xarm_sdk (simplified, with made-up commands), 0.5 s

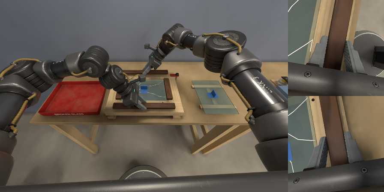R 705 -33 81, 2 59 -81, 100 -5 0, 31. L 437 -15 82, -3 -55 -83, -100 5 0, 31. Base. Head -2 50. Camera 127 -3 520, 64 -3 -77, -4 -100 0
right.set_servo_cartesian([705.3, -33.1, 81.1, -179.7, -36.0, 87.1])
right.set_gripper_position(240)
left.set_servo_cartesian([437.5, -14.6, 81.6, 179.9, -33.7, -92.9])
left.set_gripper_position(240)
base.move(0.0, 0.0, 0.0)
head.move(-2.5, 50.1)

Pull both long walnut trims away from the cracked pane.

right.set_servo_cartesian([705.0, -32.4, 78.5, -179.8, -36.0, 87.1])
right.set_gripper_position(403)
left.set_servo_cartesian([437.8, -14.5, 79.4, 179.9, -33.7, -92.9])
left.set_gripper_position(403)
head.move(-2.4, 50.1)
